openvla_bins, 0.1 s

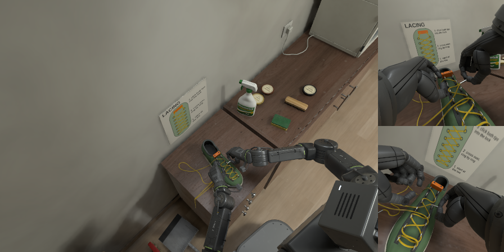R 207 173 1246, -18 58 80, -59 -71 38, 0, tips 15 32 90, 16 44 92, 6 37 57, -8 34 51, -18 34 46. L 156 198 1221, 31 -24 92, 61 79 0, 5, tips 15 -27 91, 15 -52 92, 5 -37 62, -8 -34 55, -18 -33 50. Base. Camera 1295, -10 -50 -86

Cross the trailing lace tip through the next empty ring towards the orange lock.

129 128 128 126 127 131 0 128 128 128 128 128 128 128 128 128 128 128 128 128 128 128 128 128 128 128 128 128 17 128 128 128 128 128 128 128 128 128 128 128 128 128 128 128 128 128 128
